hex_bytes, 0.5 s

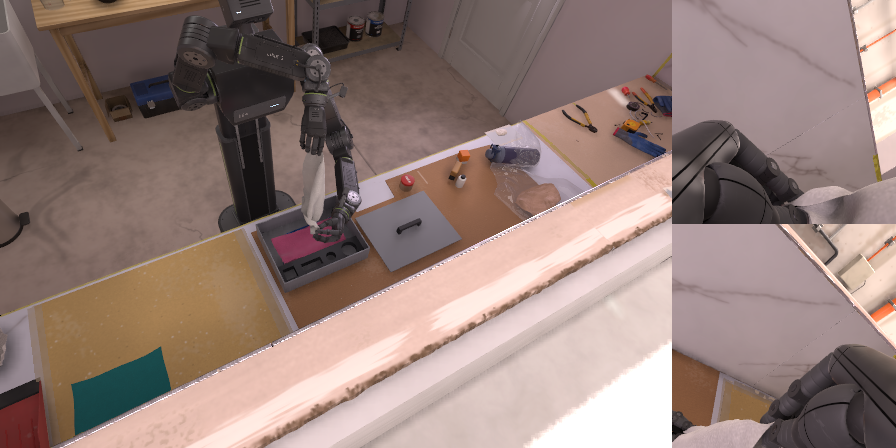R 3 785 770, -6 98 -18, 8 -18 -98, 0, tips 13 37 105, 20 43 106, 4 40 106, -11 38 102, -23 40 92. L 16 1026 665, -86 -27 -43, -45 1 90, 0, tips 12 -33 105, 19 -42 106, 3 -42 106, -11 -38 102, -23 -40 92. Base. Camera 1248, 6 83 56, 100 -7 0

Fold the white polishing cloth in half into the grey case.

800800800800800800FFF8008008008008008008008008008008008008008008008017FB8068088207E495E7F098F83380769A8257FF6C58187FD6DA8027F96CD804800800800
